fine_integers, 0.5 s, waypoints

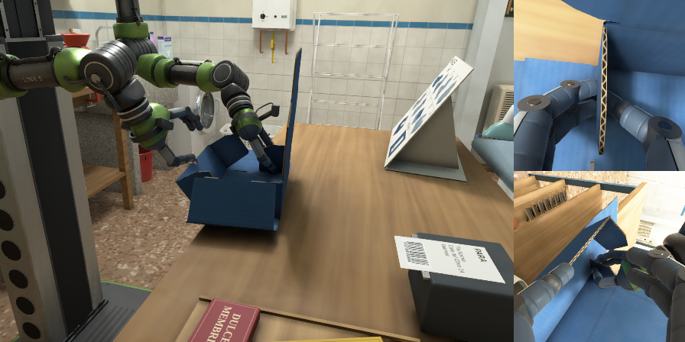R 386 -62 962, 34 81 -47, -5 52 85, 51, tips 0 -34 146, 12 34 147, -12 34 147. L 544 52 884, 53 6 -85, 12 -99 0, 0, tips 0 7 144, 12 -8 145, -12 -7 145. Base. Camera 715 -779 1206, -23 90 -37, 97 25 3
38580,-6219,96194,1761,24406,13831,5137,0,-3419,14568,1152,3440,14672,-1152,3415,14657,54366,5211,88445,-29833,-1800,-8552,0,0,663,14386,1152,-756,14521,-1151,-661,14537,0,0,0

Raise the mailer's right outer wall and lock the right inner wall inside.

47817,-14507,100213,-460,28120,3820,2141,0,-1900,14575,1152,1884,14673,-1151,1859,14657,54257,5272,87478,-29926,-1741,-8248,0,0,-1523,13080,1151,1080,13637,-1151,1263,13593,3,-9,-4
